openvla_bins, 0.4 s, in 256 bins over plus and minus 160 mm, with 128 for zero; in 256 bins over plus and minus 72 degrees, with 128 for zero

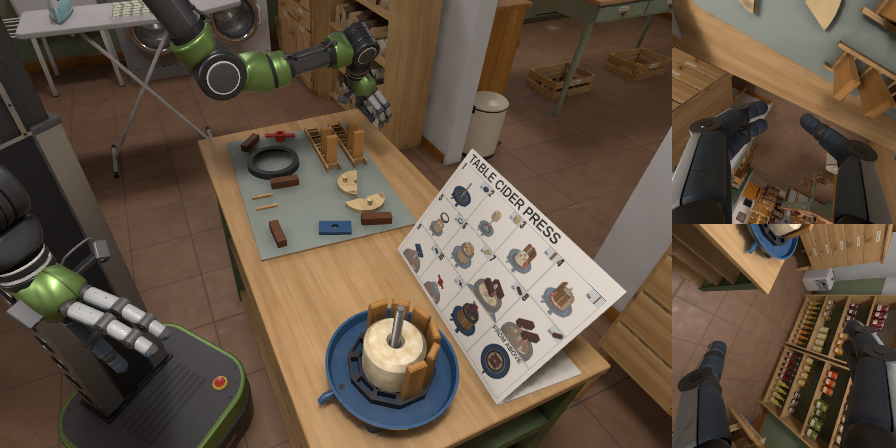R -251 157 538, 71 67 22, 60 -41 -68, 126, tips 0 -75 146, 12 74 147, -12 74 147. L 115 -294 1217, 44 68 59, -56 -30 77, 35, tips 0 27 145, 12 -26 146, -12 -26 147. Base. Camera 773, 1 -74 -67

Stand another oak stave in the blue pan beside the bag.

128 128 128 128 128 128 255 128 128 128 128 128 128 128 128 128 94 110 174 135 124 167 72 128 128 128 128 128 128 128 128 128 128 128 128
